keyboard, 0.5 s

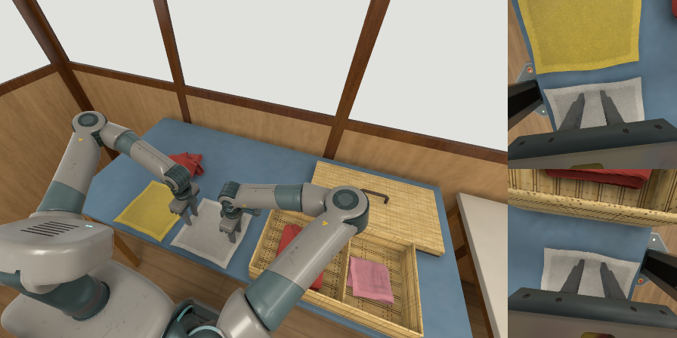R -68 841 442, -1 100 0, -37 0 -93, 39. L -254 842 518, 0 100 0, 38 0 93, 38. Base. Camera 1658, 1 72 69, 100 -1 0

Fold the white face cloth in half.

R> f17 L> f17
